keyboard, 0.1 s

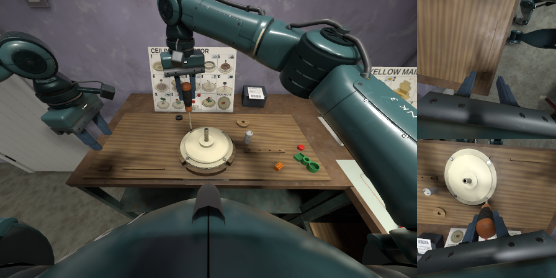R -70 240 407, -1 100 0, -96 -1 -27, 29. L -301 290 263, 1 100 1, 0 1 -100, 46. Base. Head 0 48. Camera 463, 0 74 67, 100 0 0

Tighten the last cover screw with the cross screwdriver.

R> e13 x27
